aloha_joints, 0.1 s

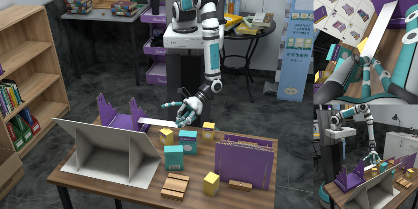R joints -25 58 111 -102 56 -10, 605 33 103, 60 -62 -51, -33 39 -86, 9, tips 0 3 141, 110 -36 130, 8 15 152, -7 15 151, -35 -11 147. Torso joints 761. Base. Camera 1863 260 1035, -81 -21 -54, -21 98 -6
[-0.444, 1.015, 1.932, -1.773, 0.986, -0.183, 0.05, 0.000, 0.003, 0.141, 0.110, -0.036, 0.130, 0.008, 0.015, 0.152, -0.007, 0.015, 0.151, -0.035, -0.011, 0.147, 0.761, 0.000, 0.000, 0.000]

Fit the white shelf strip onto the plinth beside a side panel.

[-0.411, 1.027, 1.936, -1.798, 0.996, -0.185, 0.00, 0.000, 0.018, 0.128, 0.111, -0.036, 0.129, 0.006, 0.002, 0.147, -0.004, 0.002, 0.146, -0.036, -0.011, 0.147, 0.761, 0.000, 0.000, 0.000]
